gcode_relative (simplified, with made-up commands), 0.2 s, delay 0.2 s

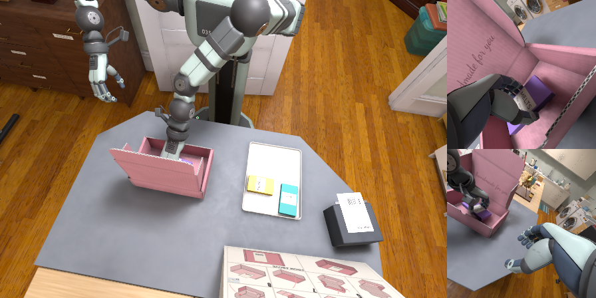R 439 -233 175, -1 34 -94, 100 1 -1, 45, tips 13 11 104, 17 68 105, 3 68 105, -11 69 102. L 569 -20 51, -1 0 -100, -100 8 1, 50, tips 13 -9 105, 18 -71 105, 3 -71 105, -10 -71 102. Base. Camera 844 199 765, -46 -9 -88, -28 96 5

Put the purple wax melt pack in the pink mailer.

T1 G91 G1 X0.3 Y0.1 Z-0.1 A0.0 B0.0 C0.0 S44.5
T2 G91 G1 X0.6 Y-0.4 Z-5.4 A0.0 B0.0 C0.0 S35.3
